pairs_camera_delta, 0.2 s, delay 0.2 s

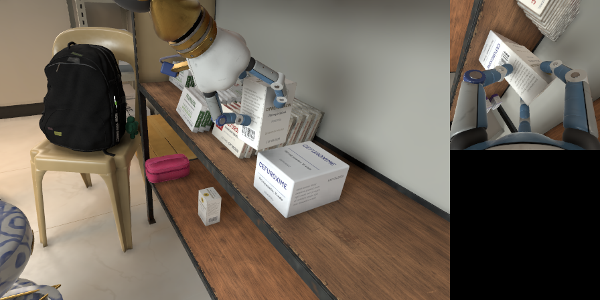R 51 -77 484, 56 41 72, 60 -80 -1, 55, tips 0 -32 146, 33 18 146, -32 18 147. Camera 732, 6 -87 -48

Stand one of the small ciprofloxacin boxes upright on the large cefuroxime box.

position x=+77 y=+14 z=+8 rotation rx=-0.4 ry=+7.1 rz=+3.3 grip=-17 thumb thumb_x=+0 thumb_y=+3 thumb_z=-1 index index_x=-11 index_y=-5 index_z=-3 middle middle_x=+11 middle_y=-5 middle_z=-3
